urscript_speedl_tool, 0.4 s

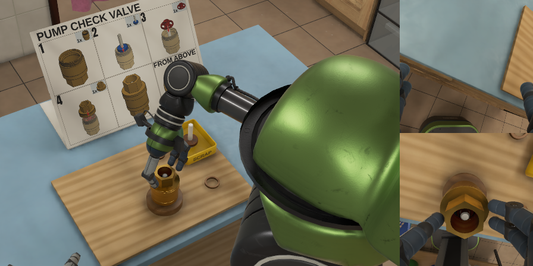R -33 1013 867, 1 100 2, 61 -2 79, 52, tips 0 -35 146, 12 34 146, -12 34 147. L -239 1028 582, -20 81 55, 59 -35 72, 126, tips 0 75 145, 12 -74 147, -12 -74 147. Camera 1128, 3 71 70, 100 -4 0

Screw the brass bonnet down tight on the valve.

speedl(in_tool([0.000, 0.000, -0.003, 0.01, 0.00, -1.47]), a=5) # right
rq_move(168) # right
set_thumb([0.000, 0.011, 0.000]) # right
set_index([0.000, -0.010, 0.001]) # right
set_middle([0.000, -0.013, 0.000]) # right
speedl(in_tool([0.000, 0.001, 0.000, 0.00, 0.00, 0.00]), a=5) # left
rq_move(0) # left
set_thumb([0.000, 0.000, 0.000]) # left
set_index([0.000, 0.000, 0.000]) # left
set_middle([0.000, 0.000, 0.000]) # left
